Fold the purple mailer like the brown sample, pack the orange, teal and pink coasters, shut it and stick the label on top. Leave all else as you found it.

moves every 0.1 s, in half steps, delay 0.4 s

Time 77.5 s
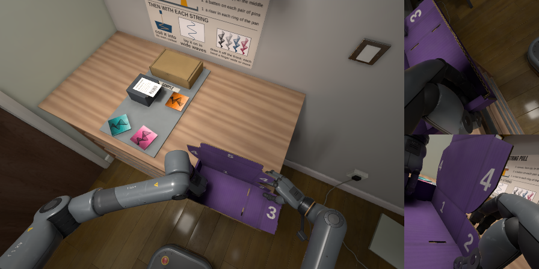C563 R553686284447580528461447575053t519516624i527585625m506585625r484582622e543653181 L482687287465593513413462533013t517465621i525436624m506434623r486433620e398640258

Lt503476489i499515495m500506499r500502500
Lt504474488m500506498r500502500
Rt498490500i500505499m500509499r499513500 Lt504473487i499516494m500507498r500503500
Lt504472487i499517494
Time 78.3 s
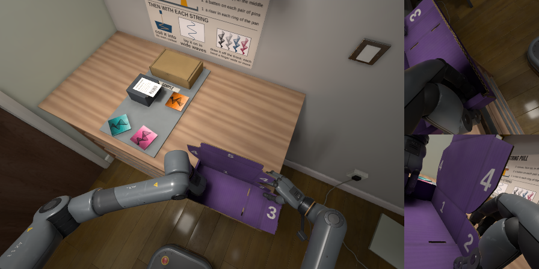C563 R553686284447580528461448576049t519516624i527583625m506579625r485575622e543653181 L482687287465593513413462533006t517462621i525440623m506438623r486438620e398640258

Rm500495500r501493500
hold
Rt498490500i500505500m500504500r500499500 L506502501500500500500t503478491i499512495m500505498
Rm500509500r499513500 L506502501499500496500t502485495i499509497m500503499r500501500
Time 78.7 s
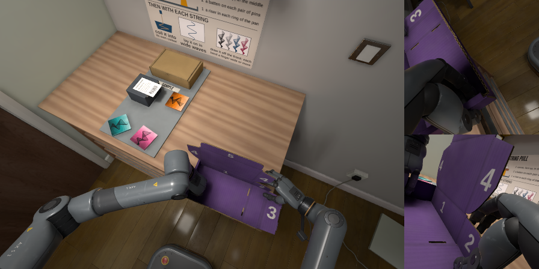C563 R553686284447580528460448575051t519516624i527584625m506583625r484580621e543653181 L482687287465593513413463533006t517462621i525440624m506439623r486439620e398640258

L503500500497500492500t501492498i500505499m500502500
Rt498498500i499493500m500494500r501494499 L503498500496500491500t500499500i500500501m500499500r500501500
Rt498490500i500501500m500501500r500503499 L503494500495500489500t500501500i500499500r500499500
Rt497498500i499492500m500495500r500495500 L501486502495500486500t500501499i500498499m500498499r500498500
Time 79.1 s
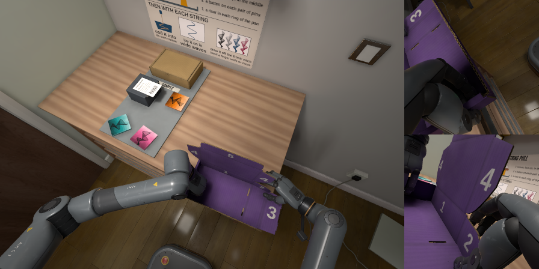C563 R553686284447580528461448576048t519516623i527583625m506579625r485575621e543653181 L482687287466593513413463533006t517462621i525440624m506439623r486439620e398640258

Rm500496500r501493500 L500468503492500479500t500501499i500498499m500497500r500497500
L498448504488500472500t500501499i500497500m500496500r500496500
L497448507489500474500t500499499i500500501m500501500r500499500
Rt497493501i500501500m500502500r500501500 L501464512492500481500t500499500i500501500m500503500r500501500
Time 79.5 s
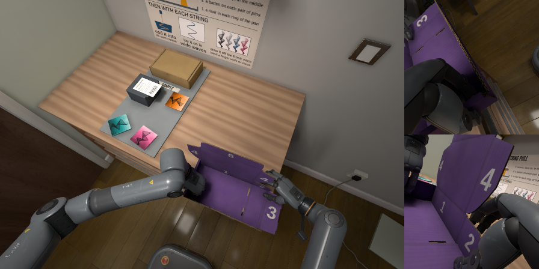C563 R553686284447580528461448575051t519516623i527584625m506582625r484580621e543653181 L482686287472595510411470534009t516465622i525439625m506438623r486439621e395641257

Rt498490501i501506500m500509500r499515500 L505484514495500489500t500502503i500502501m500501502r500503500
L509494516t500503502i500501500m500501502
Rt498497500i500495500m500499500r500503500 L509496516499500498500t501500502i500504501m500502502r500504500
Rt498490500i500502500m500502500r500504499 L509498516499500498500t501496500i499505500m500504500r500504500
